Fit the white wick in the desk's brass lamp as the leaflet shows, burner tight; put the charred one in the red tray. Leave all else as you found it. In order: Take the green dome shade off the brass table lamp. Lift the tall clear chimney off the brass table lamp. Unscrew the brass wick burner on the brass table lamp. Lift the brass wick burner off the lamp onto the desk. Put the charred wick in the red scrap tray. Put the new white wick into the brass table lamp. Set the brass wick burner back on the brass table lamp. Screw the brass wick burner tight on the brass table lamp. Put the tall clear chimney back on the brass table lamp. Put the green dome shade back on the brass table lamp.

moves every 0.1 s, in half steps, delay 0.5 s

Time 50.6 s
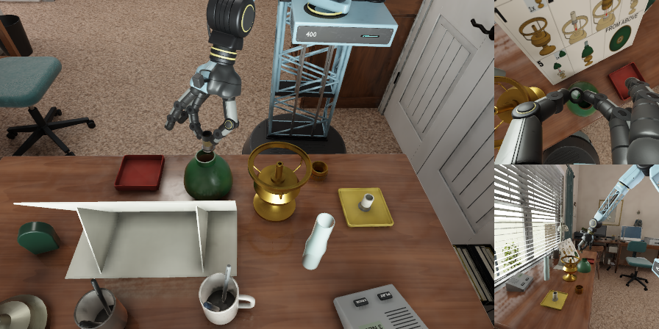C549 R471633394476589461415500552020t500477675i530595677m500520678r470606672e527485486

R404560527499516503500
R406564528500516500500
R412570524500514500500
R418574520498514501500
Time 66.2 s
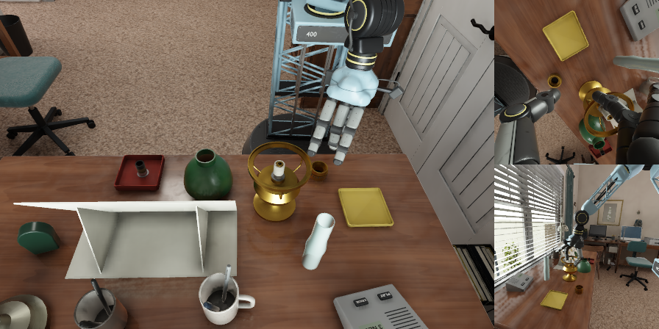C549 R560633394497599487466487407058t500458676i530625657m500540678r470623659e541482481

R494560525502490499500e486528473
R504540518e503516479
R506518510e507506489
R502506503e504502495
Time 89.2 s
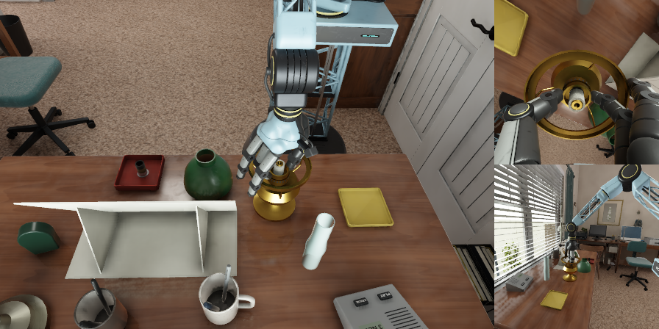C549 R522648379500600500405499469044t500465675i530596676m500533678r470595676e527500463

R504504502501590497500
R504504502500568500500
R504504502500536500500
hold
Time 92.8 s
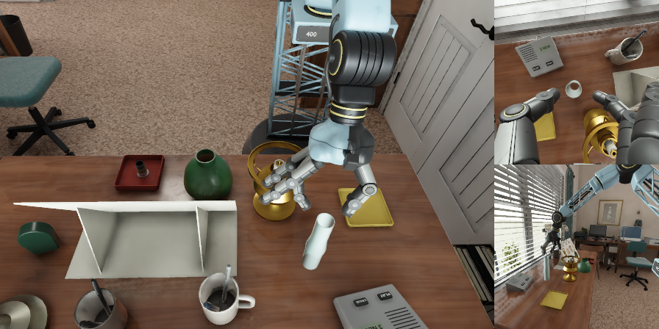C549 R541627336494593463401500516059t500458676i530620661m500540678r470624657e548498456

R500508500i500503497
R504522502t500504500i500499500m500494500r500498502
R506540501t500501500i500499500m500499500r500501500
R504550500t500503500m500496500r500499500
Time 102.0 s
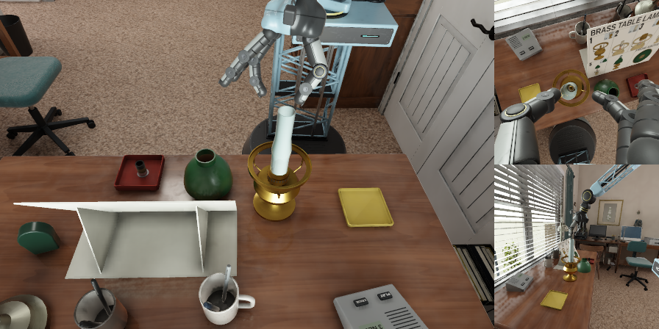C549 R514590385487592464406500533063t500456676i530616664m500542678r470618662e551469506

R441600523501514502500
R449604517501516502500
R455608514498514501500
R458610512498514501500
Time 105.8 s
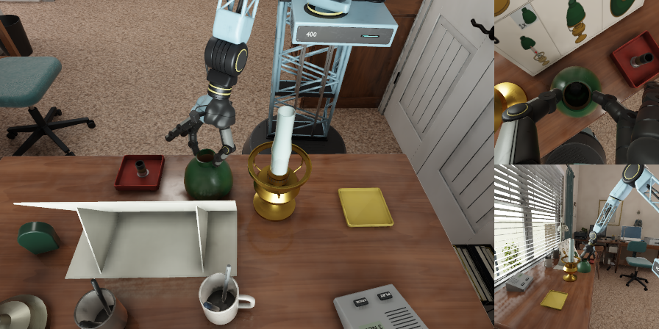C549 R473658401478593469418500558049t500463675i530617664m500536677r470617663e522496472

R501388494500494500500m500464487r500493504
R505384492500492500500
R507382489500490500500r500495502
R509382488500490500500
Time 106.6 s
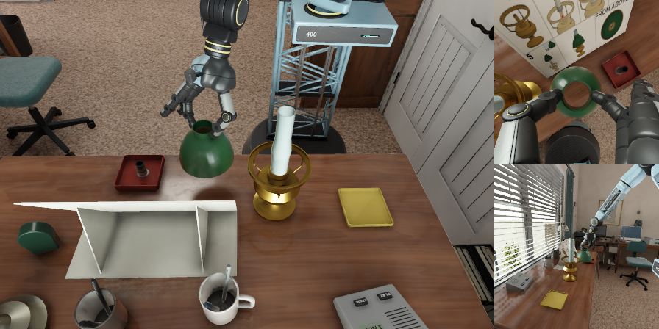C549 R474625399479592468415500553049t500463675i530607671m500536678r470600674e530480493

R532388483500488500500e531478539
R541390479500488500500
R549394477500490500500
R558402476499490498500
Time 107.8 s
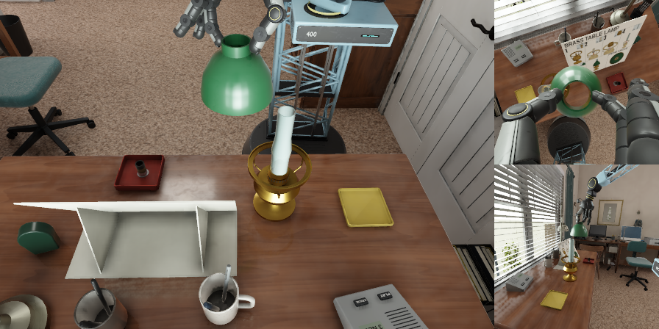C549 R501565387487593465406499534049t500463675i530603674m500536678r470594677e552467513

R530508491500498500500
hold
hold
hold
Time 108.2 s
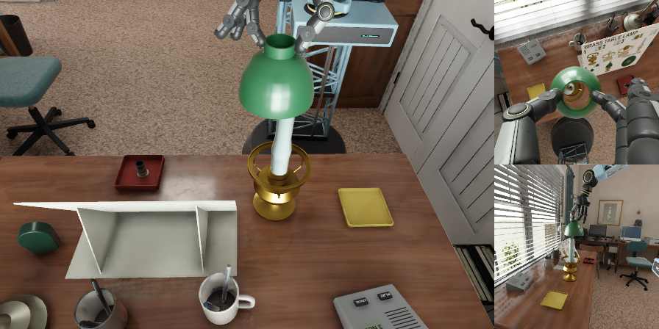C549 R518565381488593464405500531049t500463675i530603674m500536678r470594677e556467512

hold
R501514502
R500534500
R498556501e482506486
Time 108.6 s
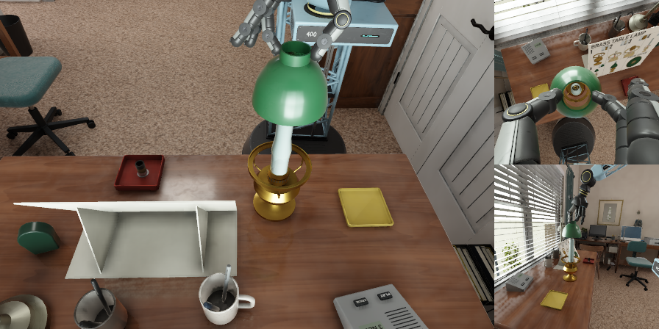C549 R522567380488593464405500530049t500463675i530603674m500536678r470594677e556467512

R497568502
R497574502
R498574501
R500576500
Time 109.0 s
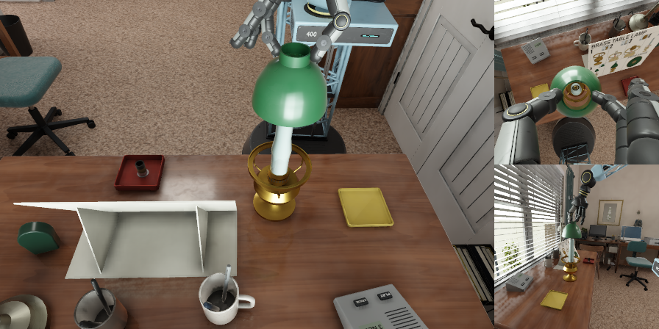C549 R522570380489593464405500530049t500463675i530603674m500536678r470594677e556467511

R498576501
R501572502
R501570502
R503568501499500503500
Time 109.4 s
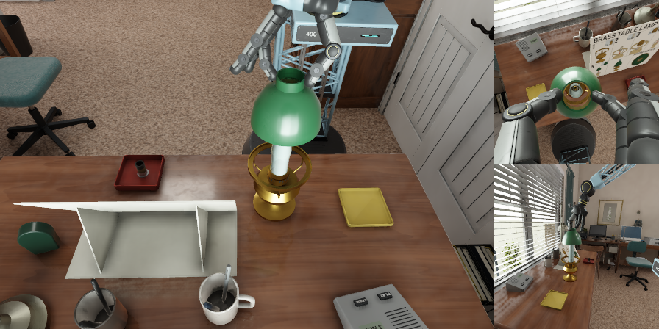C549 R522584380489593464405500530049t500463675i530603674m500535678r470594677e552469506

R504564500501500506500
R504550500503500508500
R504532500504500510500e510510475
R503520501
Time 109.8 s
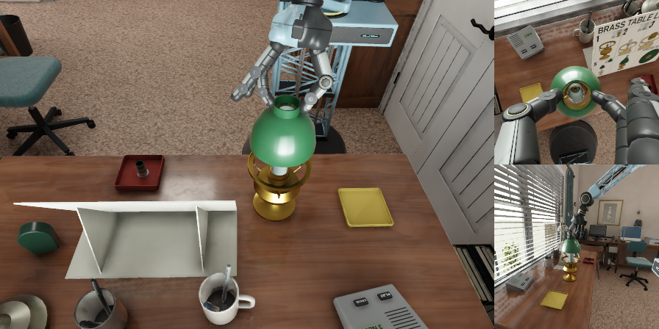C549 R522600381489593464405500530049t500463675i530603674m500536678r470594677e549472499

R503518501
R503514501499500503500
R503510501
R504504500
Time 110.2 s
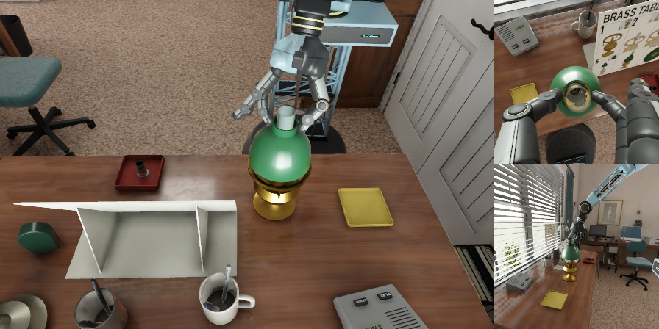C549 R522610380484593465405495530049t500463675i530603674m500536678r470594677e549474493

R504502500
R508500497
R510498496499500498500
R508500497
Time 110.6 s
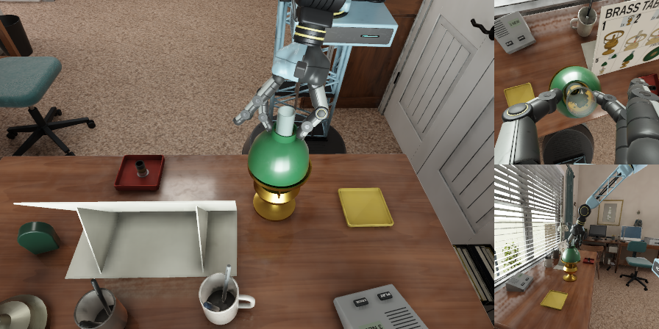C549 R523614380483592466405493530049t500463675i530603674m500535678r470594677e550475490

R502500499501500497500
R500504500500500496500
R494504501497500492500
R490506506497500492500
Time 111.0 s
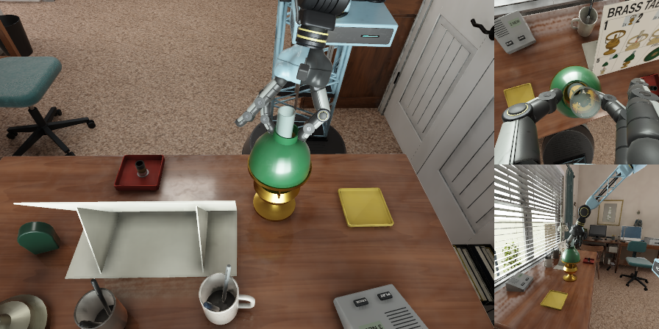C549 R524614380483592465405493530049t500463675i530603674m500535678r470594677e551475490

R489506505497500492500
R490504504
R490502504
hold
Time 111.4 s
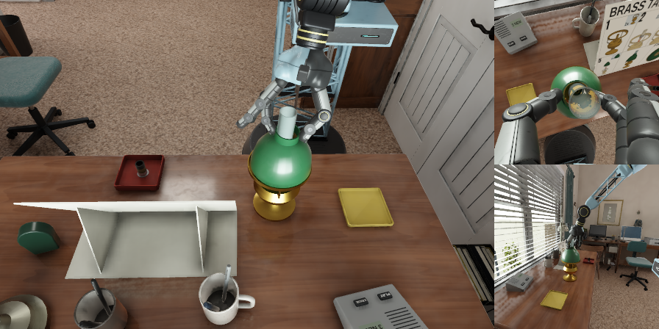C549 R524615380485592465405496530049t500464675i530603674m500536678r470594677e549476490

hold
R498502501
hold
hold
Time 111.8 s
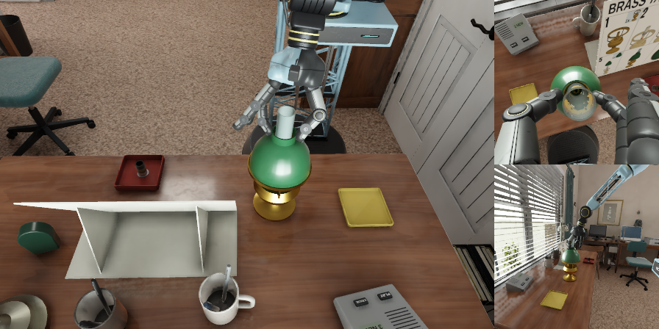C549 R522616380488593464405500530049t500463675i530603674m500536678r470594677e545476491

Rt500512497i500503498m500480495
Rt500499500i500501500m500499500
Rm500501500
R500500500
R500498500t500500499i500500501
R500492500t500499500m500501500r500502499
R500480500t500495500i500504498m500504500r500506497
R499462498t500490500i500512492m500509500r500517491
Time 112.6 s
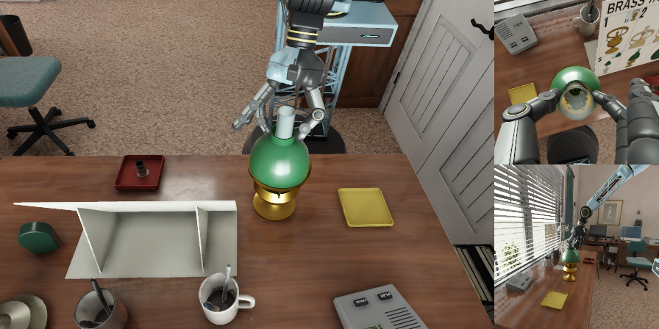C549 R522616381488593464405500530052t500461675i530603674m500537678r470594677e545476491

R500442500t500488500i500511492m500511500r500519489
R500428500t500488500i500514489m500511500r500517489
R501412502t500488500m500511500r500513490
R499400503t500490500i500509493m500509500r500510492e516478552
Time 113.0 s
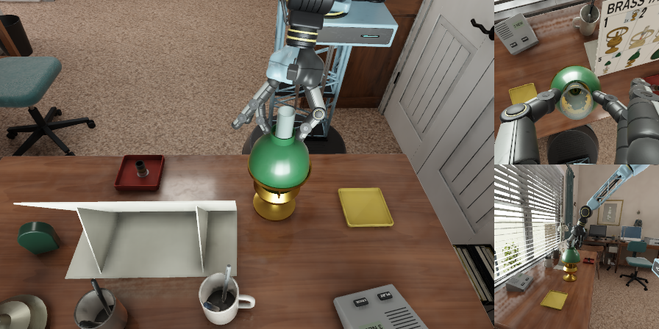C549 R522614381488593464405500530056t500460675i530603674m500539678r470596676e545476492

R505394511i500506495r500507494
R508400524i500505496m500503500
R511412529i500505496r500502498
R510428527i500505496
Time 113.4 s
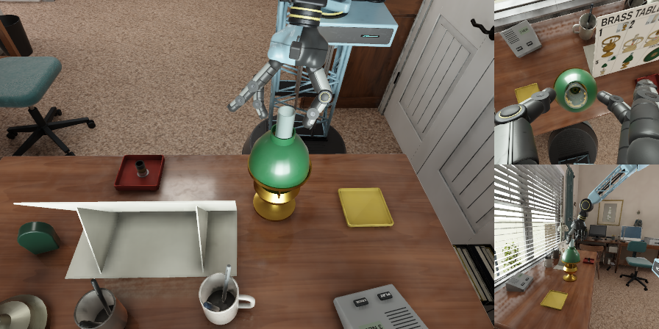C549 R521601381488592464405499530082t500447675i530614666m500552678r470617663e548472499

R505448520i500505495
R504464514i500504496
R503482508i500504496
Ri500503497
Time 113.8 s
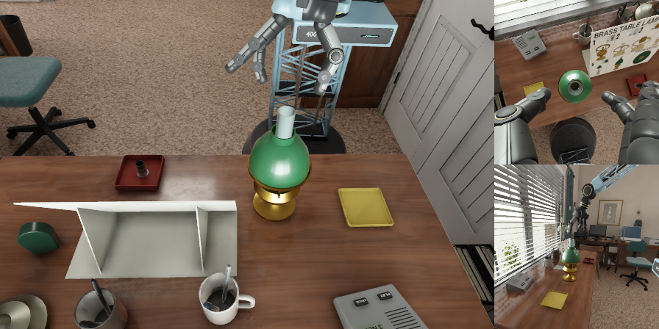C549 R523581385488592464405499530093t500440675i530619662m500557678r470624657e554467511

hold
hold
Ri500503497
Ri500503497
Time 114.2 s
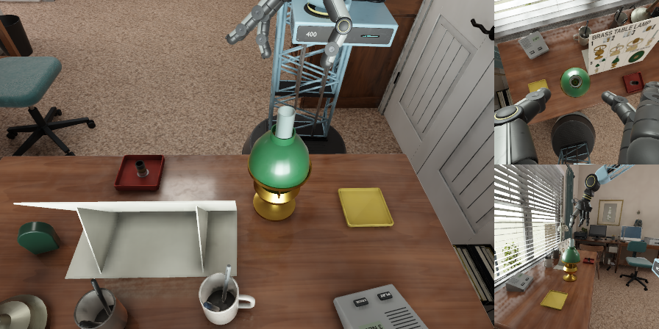C549 R524573388488592464405500530094t500440675i530621661m500557678r470624657e558466516

Ri500503497
Ri500506494
hold
hold
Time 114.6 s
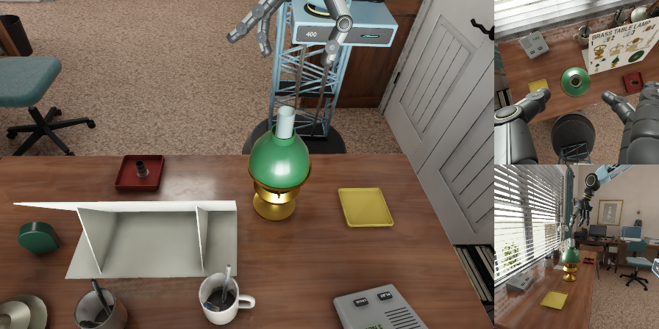C549 R524573388488593464405500530094t500440675i530619662m500557678r470624657e558466516

hold
hold
hold
hold
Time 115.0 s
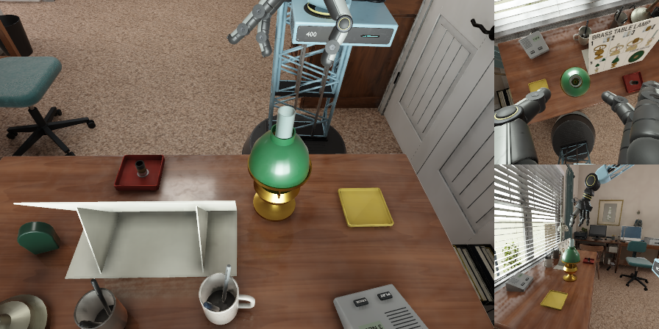C549 R524573388488593464405500530094t500440675i530618662m500557678r470624657e558466516

hold
hold
hold
hold
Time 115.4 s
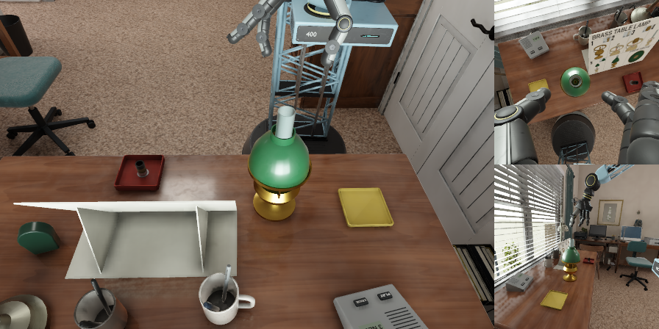C549 R524573388488593464405500530094t500440675i530619662m500557678r470624657e558466516

done
